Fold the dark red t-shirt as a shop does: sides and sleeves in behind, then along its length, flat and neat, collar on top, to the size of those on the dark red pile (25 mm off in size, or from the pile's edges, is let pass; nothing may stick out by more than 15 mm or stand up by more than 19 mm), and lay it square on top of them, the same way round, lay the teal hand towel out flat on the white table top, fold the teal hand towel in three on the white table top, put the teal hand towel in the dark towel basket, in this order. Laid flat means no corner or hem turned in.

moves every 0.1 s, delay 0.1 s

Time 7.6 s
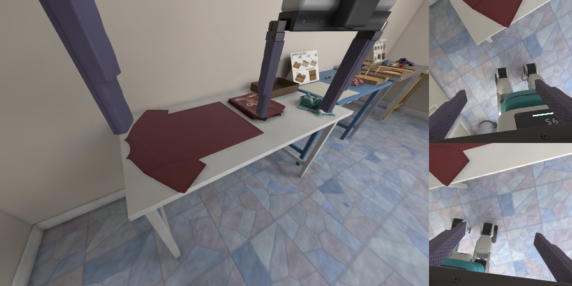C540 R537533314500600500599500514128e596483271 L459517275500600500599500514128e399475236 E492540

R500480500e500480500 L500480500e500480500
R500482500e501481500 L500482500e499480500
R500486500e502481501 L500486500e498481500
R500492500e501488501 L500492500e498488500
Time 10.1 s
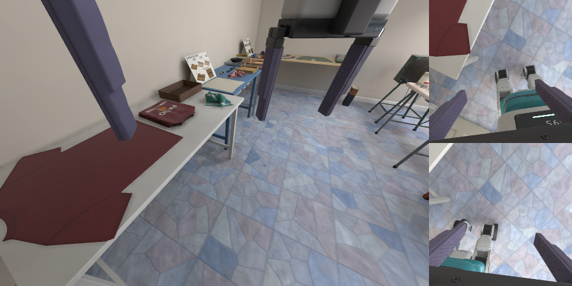C540 R537535314500600500599500514128e595482274 L459519275500600500599500514128e398474233 E492540

B500500425
B500500429
B500500433
B500500438
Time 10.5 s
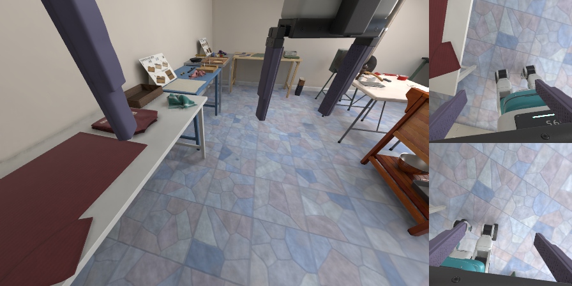C540 R537535314500600500599500514128e595482273 L459519275500600500599500514128e398474233 E492540

B500500445
B500500452
B500500460
B500500468
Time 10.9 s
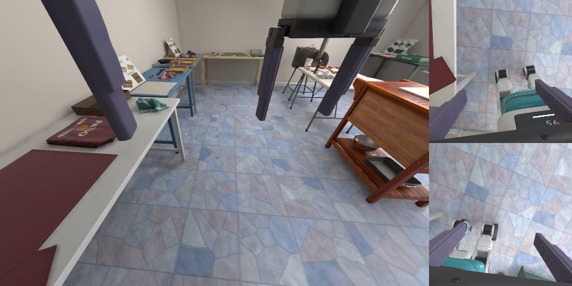C540 R537535314500600500599500514128e596482272 L459519275500600500599500514128e399474235 E492540

B500500477
R499500500 B500500486
L499500500 B501500495
B506500500
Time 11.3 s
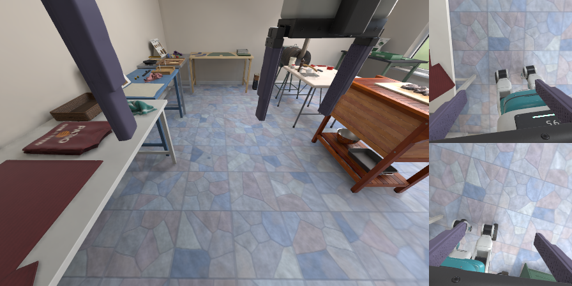C540 R537535314500600500599500514128e597482271 L459519275500600500599500514128e399474236 E492540

B515500501
B525500500
B534500500
B543500500
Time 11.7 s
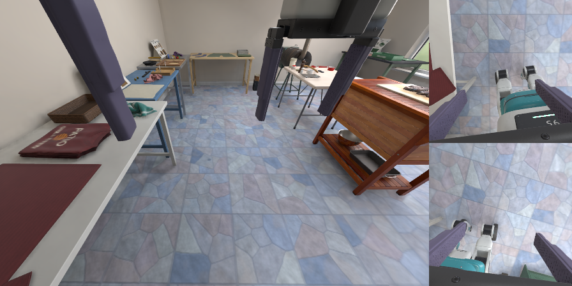C540 R537535314500600500599500514128e597482269 L459519275500600500599500514128e399474234 E492540

R499500501 B551500500
B556500499
B561500499
B564500500
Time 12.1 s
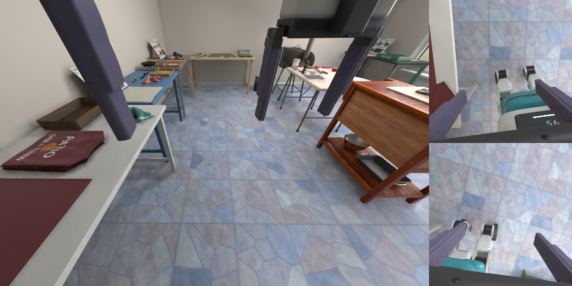C540 R537535314500600500599500514128e597482268 L459519275500600500599500514128e399474233 E492540

B566500500
B566500500
B565500500
B562500500
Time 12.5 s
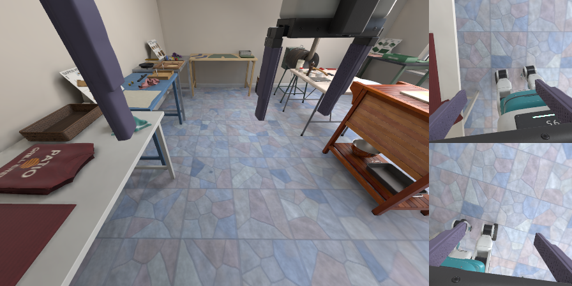C540 R537535314500600500599500514128e597482267 L459519275500600500599500514128e399474232 E492540

B558500500
B552500500
B545500500
B537500500
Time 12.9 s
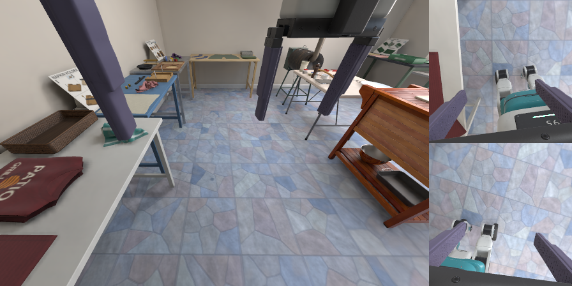C540 R537535314500600500599500514128e597482268 L459519275500600500599500514128e399474233 E492540

B529500500
B520500500
B510500500
B502500502
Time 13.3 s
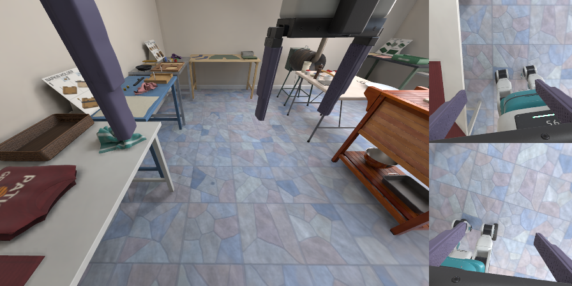C540 R537535314500600500599500514128e597482270 L459519275500600500599500514128e399474235 E492540

B499500507
B499500514
B500500522
B501500529
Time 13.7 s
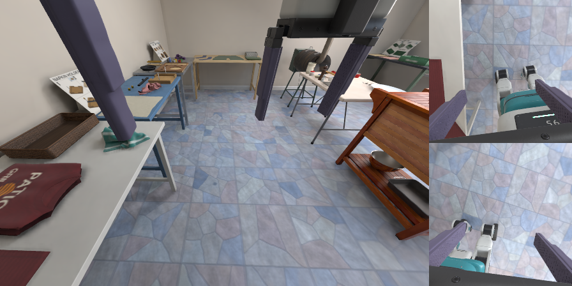C540 R537535314500600500599500514128e597482270 L459519275500600500599500514128e399474237 E492540

B501500535
B500500541
R499500500 B500500548
L499500499 B500500553
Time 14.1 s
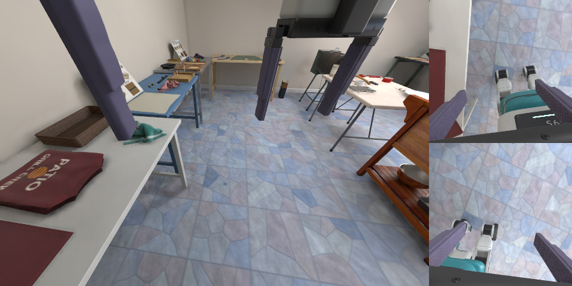C540 R537535314500600500599500514128e598482269 L459519275500600500599500514128e399474238 E492540

B500500558
B500500563
B500500568
B500500572
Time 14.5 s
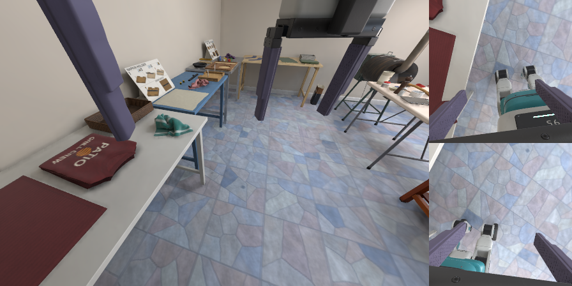C540 R537535314500600500599500514128e598482269 L459519275500600500599500514128e399474239 E492540

B500500575
B500500577
B500500579
R499500500 B500500581
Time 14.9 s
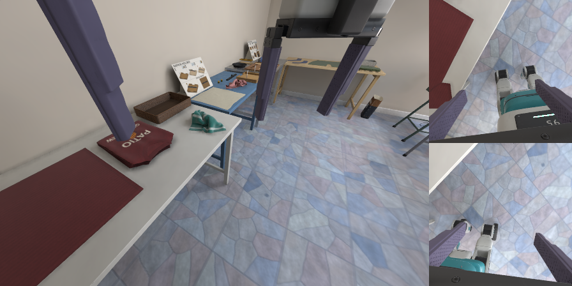C540 R537535314500600500599500514128e598482268 L459519275500600500599500514128e399474239 E492540

B500500582
B500500582
B500500581
B500500580
